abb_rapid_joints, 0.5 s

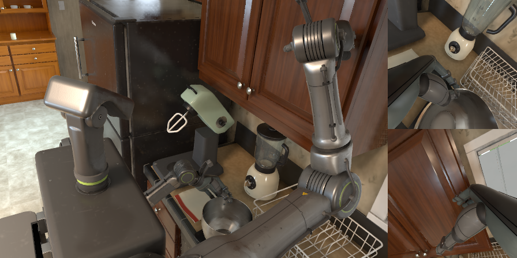R joints 95 14 100 29 -105 84, 656 35 1780, 36 82 -44, 93 -28 24, 114, tips 18 -13 147, 25 124 148, 5 125 149, -15 125 145, -33 123 122. L joints 9 14 121 17 -79 86, 632 244 1069, 44 -69 -57, -64 -69 34, 0, tips 20 -44 148, 27 -59 149, 4 -65 149, -15 -67 144, -32 -61 129. Torso joints 928. Camera -24 -520 1965, 45 74 -50, 87 -49 6
T_ROB_R: MoveAbsJ [94.6,13.8,99.8,29.4,-105.3,84.5], vmax, fine, tool0;
T_ROB_R: g_MoveTo 114.2;
T_ROB_R: Set_thumb [17.7,-12.6,147.0];
T_ROB_R: Set_index [25.1,124.1,148.4];
T_ROB_R: Set_middle [4.7,124.6,149.1];
T_ROB_R: Set_ring [-14.9,125.1,144.7];
T_ROB_R: Set_little [-33.4,122.9,122.4];
T_ROB_L: MoveAbsJ [9.4,13.8,120.6,16.7,-79.4,85.5], vmax, fine, tool0;
T_ROB_L: g_MoveTo 0.0;
T_ROB_L: Set_thumb [19.5,-44.0,147.7];
T_ROB_L: Set_index [26.6,-58.7,148.7];
T_ROB_L: Set_middle [4.1,-65.0,148.9];
T_ROB_L: Set_ring [-15.3,-66.7,144.1];
T_ROB_L: Set_little [-31.8,-60.6,129.0];
Set_torso [927.7];

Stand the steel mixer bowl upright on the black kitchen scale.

T_ROB_L: MoveAbsJ [9.4,13.5,120.5,16.6,-79.4,85.5], vmax, fine, tool0;
T_ROB_L: g_MoveTo 3.0;
T_ROB_L: Set_thumb [19.6,-41.9,148.1];
T_ROB_L: Set_index [25.7,-61.0,148.9];
T_ROB_L: Set_middle [4.9,-65.9,149.0];
T_ROB_L: Set_ring [-14.7,-68.3,144.4];
T_ROB_L: Set_little [-32.0,-61.7,129.1];
